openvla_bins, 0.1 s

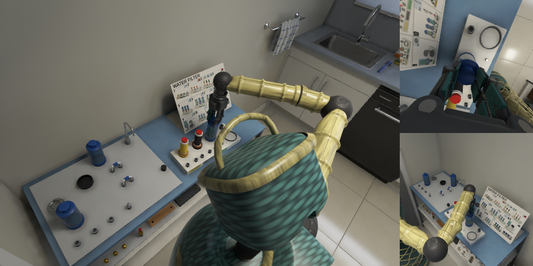R 76 -75 1164, -12 67 73, 67 60 -44, 35. Camera 986, 11 -67 -73

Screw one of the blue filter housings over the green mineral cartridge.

128 128 128 128 128 128 114
